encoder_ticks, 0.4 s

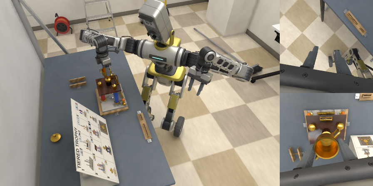R joints 127 59 -92 113 -60 109 -83, 340 -249 266, 0 0 -100, 62 78 0, 57. L joints 120 73 -73 120 -67 109 37, 333 288 293, 29 -9 -95, -29 -96 0, 42. Torso joints 275. Base. Camera 1137 366 1106, -61 -30 -73, -41 91 -4
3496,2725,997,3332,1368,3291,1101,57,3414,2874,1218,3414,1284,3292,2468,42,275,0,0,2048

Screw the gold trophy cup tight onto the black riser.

3546,2723,936,3327,1384,3272,1653,47,3414,2872,1218,3413,1284,3293,2469,42,274,0,0,2048
